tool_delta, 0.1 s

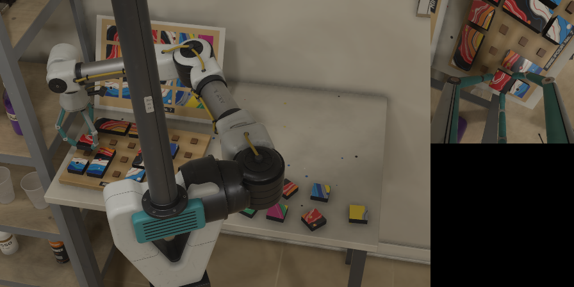R -455 1283 1338, 0 100 0, -30 0 -95, 51, tips 0 -30 199, 28 16 199, -28 16 199. Base. Camera 1356, -4 70 71, 100 6 0

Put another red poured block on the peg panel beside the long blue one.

R491502516501499498485t500503499i491498498m509497498 B500500500
